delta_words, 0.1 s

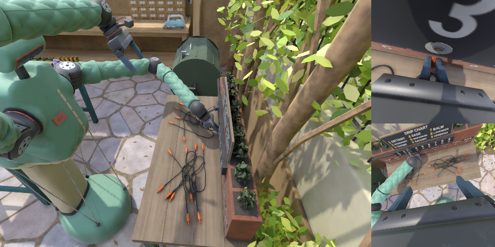R -199 380 772, 50 87 -4, -8 0 -100, 110. L 193 908 920, 64 77 -5, -8 0 -100, 12. Base. Camera 1761, -1 68 73, 100 1 0

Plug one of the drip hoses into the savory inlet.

R right 1 down 1 L right 1 tipaway 0 open 14 B500500500
